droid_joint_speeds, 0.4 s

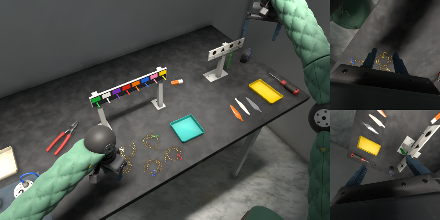R joints 136 -7 -133 31 151 -109 30, 873 75 297, 0 0 -100, 0 100 0, 110. L joints 64 130 -21 140 -41 104 -163, 223 474 65, 0 0 -100, 17 99 0, 46. Torso joints 201. Camera -78 190 845, 62 19 -76, 29 -96 0

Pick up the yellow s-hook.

[-0.01, -0.01, 0.00, -0.04, -0.01, -0.03, -0.01, 0.00, -0.01, 0.01, 0.02, -0.01, 0.01, 0.00, -0.01, 0.58, -0.046]
